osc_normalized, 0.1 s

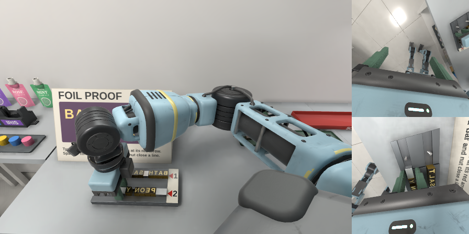R 465 -87 836, 0 0 -100, 74 -67 0, 26. L 380 209 1106, -1 0 -100, 0 -100 0, 110. Base. Head -40 38. Camera 204 -56 1247, 60 -51 -61, -64 -76 0

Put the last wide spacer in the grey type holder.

[0.000, 0.000, 0.000, 0.000, 0.000, 0.000, 0.44, 0.000, 0.000, 0.000, 0.000, 0.000, 0.000, -1.00, 0.000, 0.000, 0.000, 0.000, 0.000]
